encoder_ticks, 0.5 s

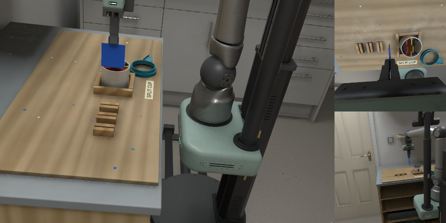R joints -27 -5 2 101 0 83 28, 362 179 202, 0 1 -100, 1 -100 -1, 2. Torso joints 337. Camera 267 1041 569, -6 -83 -55, -99 0 12
1740,1991,2068,3202,2052,2994,2370,2,337

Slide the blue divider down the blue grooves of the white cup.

1789,1931,1965,3279,2033,2979,2223,0,336
